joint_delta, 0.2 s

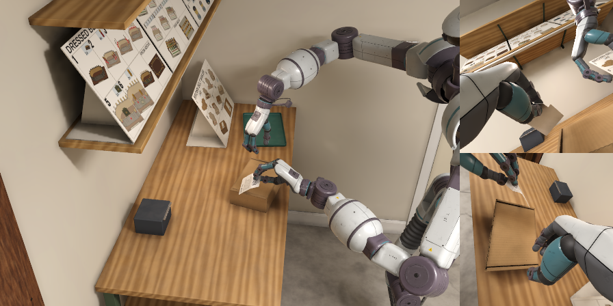R joints 87 54 -91 100 79 -57 5, 671 -228 999, -16 -16 -97, 72 66 -22, 40, tips 21 28 153, 30 88 155, 6 88 154. L joints 31 35 -55 112 -58 -38 93, 673 2 1012, 83 -29 -48, -46 15 -88, 0, tips 21 -50 152, 30 -64 154, 6 -63 153. Torso joints 563. Base. Camera 699 1495 2149, 5 -82 -57, -100 -5 0

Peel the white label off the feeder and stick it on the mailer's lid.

R500500500499500500499501t500500500i500500500m500500500 L497465477500494480474500t501493498i500506497m499501499 B500500500
